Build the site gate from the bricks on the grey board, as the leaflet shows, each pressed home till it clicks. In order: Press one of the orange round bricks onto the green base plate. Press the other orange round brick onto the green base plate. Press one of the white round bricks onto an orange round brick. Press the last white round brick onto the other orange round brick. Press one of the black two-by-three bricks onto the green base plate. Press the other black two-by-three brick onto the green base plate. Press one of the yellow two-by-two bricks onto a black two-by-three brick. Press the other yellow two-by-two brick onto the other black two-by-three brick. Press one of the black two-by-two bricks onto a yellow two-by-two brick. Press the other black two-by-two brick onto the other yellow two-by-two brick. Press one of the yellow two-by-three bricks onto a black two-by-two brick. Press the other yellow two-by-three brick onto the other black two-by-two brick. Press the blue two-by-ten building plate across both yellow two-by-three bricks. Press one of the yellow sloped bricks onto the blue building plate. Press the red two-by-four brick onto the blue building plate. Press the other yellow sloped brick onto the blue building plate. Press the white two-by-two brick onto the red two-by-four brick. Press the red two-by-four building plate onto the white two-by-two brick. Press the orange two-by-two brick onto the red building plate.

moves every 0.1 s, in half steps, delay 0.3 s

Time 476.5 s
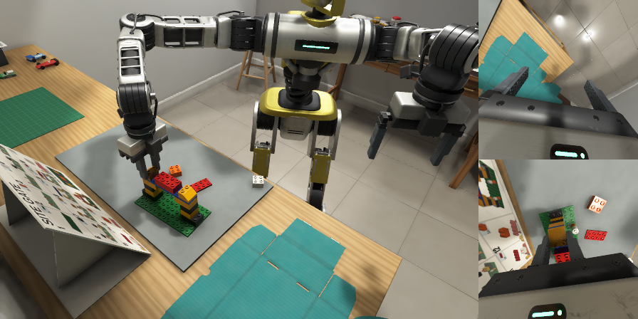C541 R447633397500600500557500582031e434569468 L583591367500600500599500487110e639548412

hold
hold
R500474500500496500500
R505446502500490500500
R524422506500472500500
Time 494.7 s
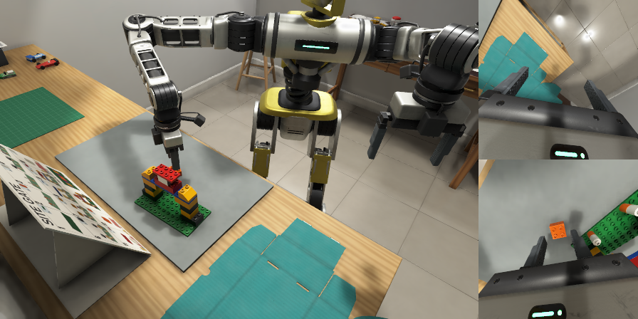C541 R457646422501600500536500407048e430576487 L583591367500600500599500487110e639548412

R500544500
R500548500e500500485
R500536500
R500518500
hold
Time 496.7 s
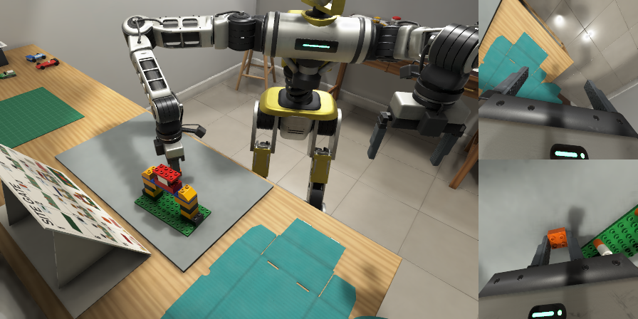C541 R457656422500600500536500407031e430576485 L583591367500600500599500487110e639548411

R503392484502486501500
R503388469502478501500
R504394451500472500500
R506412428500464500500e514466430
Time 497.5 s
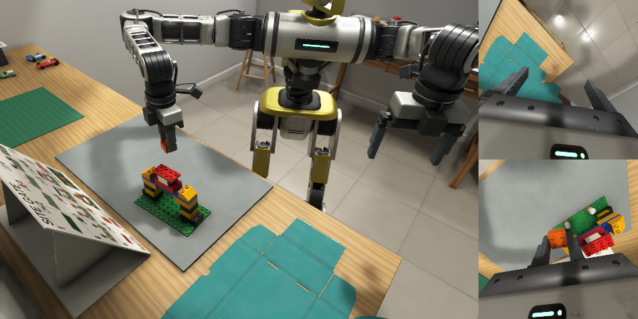C541 R459617403500600500568500427031e432568473 L583591367500600500599500487110e639548412

R505524460497480501500
R500522485
hold
R500502500500500500500
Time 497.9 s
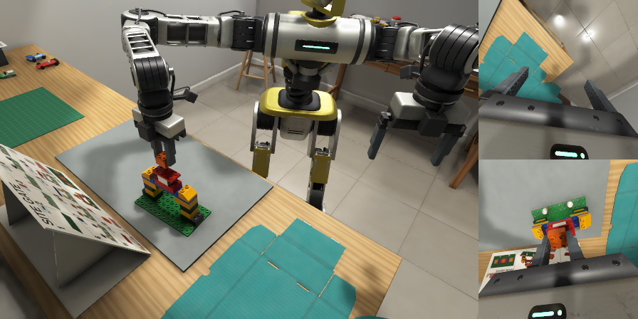C541 R460618389500600500582500443031e438565458 L583591367500600500599500487110e639548412

hold
R500502500
R500506500
R500512500
R499514502
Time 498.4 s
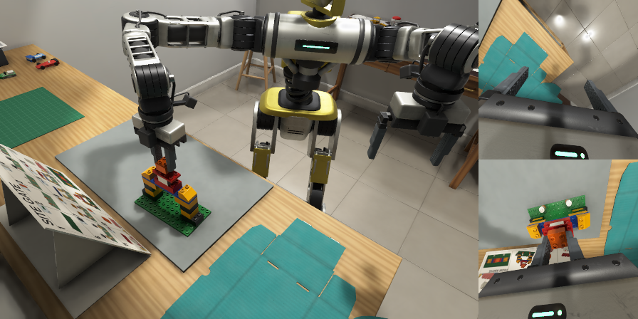C541 R460619389500600500583500444031e438565458 L583591367500600500599500487110e639548412

R499514502
R500516500
R500522500
R500526500
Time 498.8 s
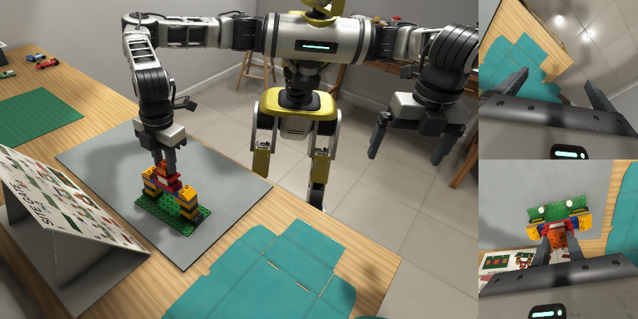C541 R460621389500600500583500444031e438566458 L583591367500600500599500487110e639548412

R500526500
hold
hold
R500516500
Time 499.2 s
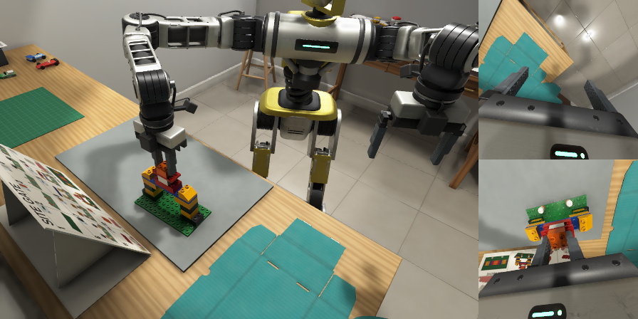C541 R460622389500600499583500444031e438566458 L583591368500600500599500487110e639548412

R500506500
R500504500
hold
R500502500
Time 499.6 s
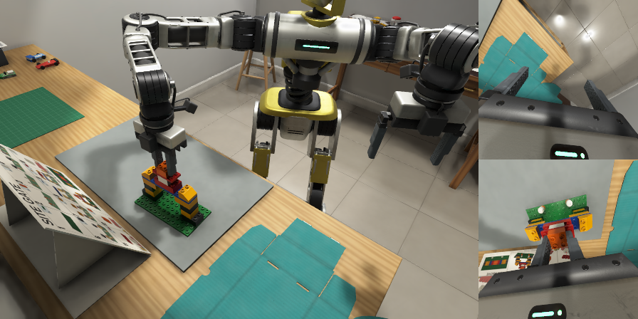C541 R460622389500600500583500444031e438567458 L583592368500600500599500487110e639548412

hold
R500502500501500498513
hold
hold
hold
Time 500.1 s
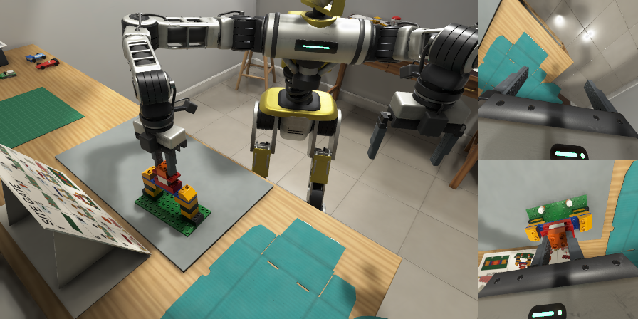C541 R460622389500600500583500444032e438567458 L583591367500600500599500487110e639548412

R500496500
R500476500
R502450505
R506436536
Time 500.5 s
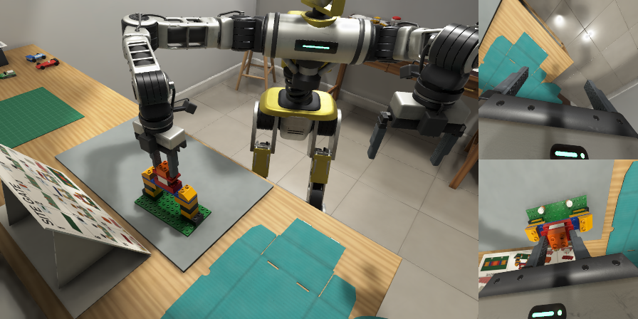C541 R460622389501600500583500444044e438567458 L583591367500600500599500487110e639548412

R508436569
R509448592
R510462594502500501540
R510476577502500501540
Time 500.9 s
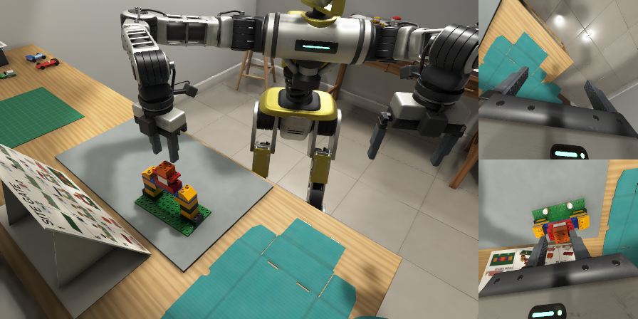C541 R461609399500600499583499444044e436564464 L583591367500600500599500487110e639548412

R507484553500500500540
R503494528500500500534
hold
hold
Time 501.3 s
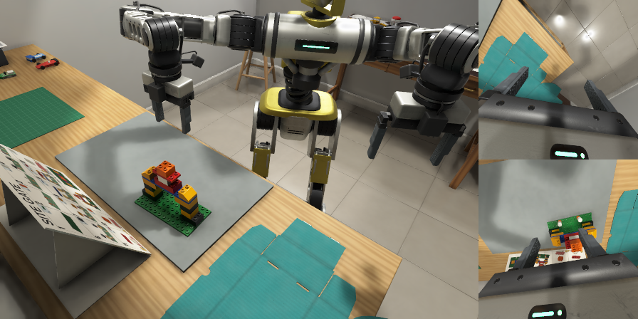C541 R463604413500600499583500444099e432565476 L583591367500600500599500487110e639548412

hold
R500500500
hold
hold
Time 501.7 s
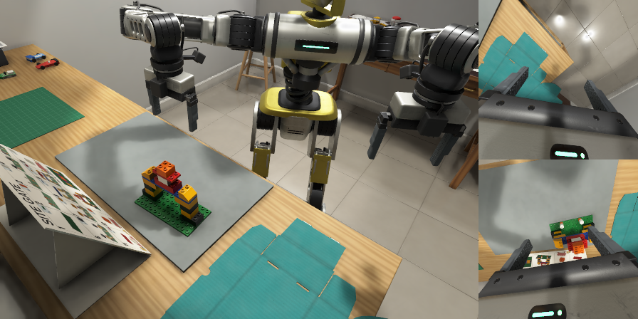C541 R463604414500600499583500444110e432566477 L583591367500600500599500487110e639548412

hold
hold
hold
hold
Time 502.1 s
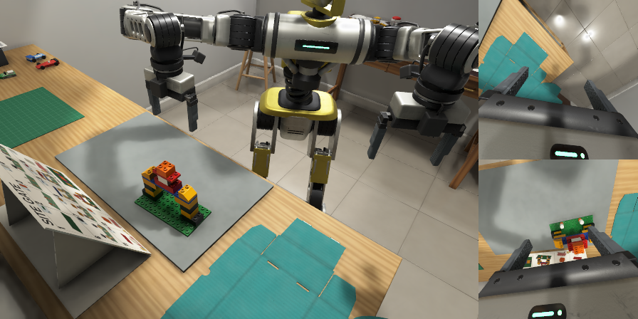C541 R463604414500600500583500444110e432566477 L583591367500600500599500487110e639548412

hold
hold
hold
hold
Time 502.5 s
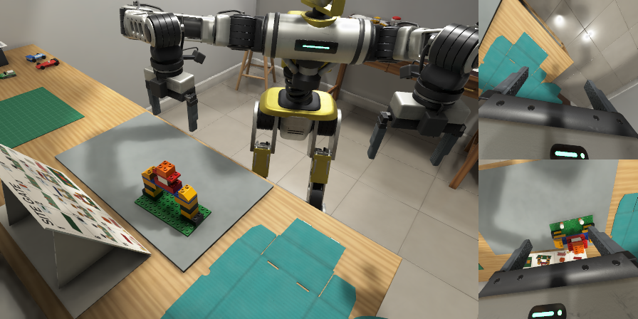C541 R463604414500600500583500444110e432566477 L583591367500600500599500487110e639548412

done
